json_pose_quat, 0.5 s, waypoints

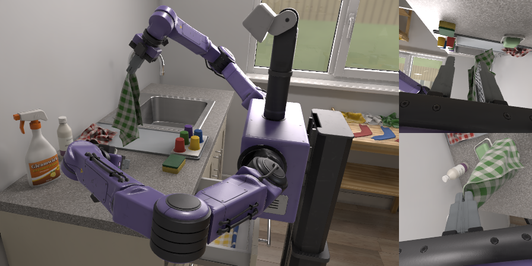R 555 -152 1287, 57 -1 -82, -82 9 -57, 2. L 478 144 1080, -1 -87 -50, 100 -1 0, 35. Base. Camera 93 903 1555, 18 -90 -41, -98 -21 4
{"right": {"position": [0.555, -0.152, 1.287], "rotation": [0.218, -0.642, 0.707, -0.203], "gripper": 0.002}, "left": {"position": [0.478, 0.144, 1.080], "rotation": [0.352, 0.618, 0.607, -0.355], "gripper": 0.035}, "base": [0.000, 0.000, 0.000]}

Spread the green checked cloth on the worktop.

{"right": {"position": [0.529, -0.092, 1.287], "rotation": [0.205, -0.672, 0.681, -0.205], "gripper": 0.003}, "left": {"rotation": [0.352, 0.618, 0.607, -0.354]}}
